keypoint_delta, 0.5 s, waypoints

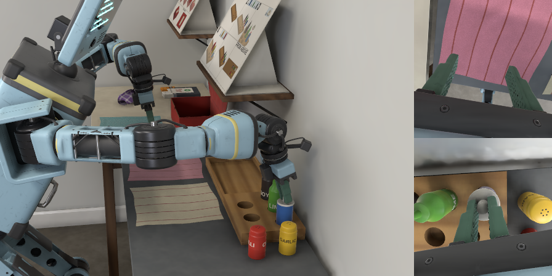R 217 683 1366, 27 96 10, 33 0 -94, 14. L -186 651 1859, 17 98 4, 17 1 -99, 66. Base. Camera 798, 0 35 93, 100 -1 0

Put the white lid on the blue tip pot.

R500501500484500546516500455 L500500500 B500500500
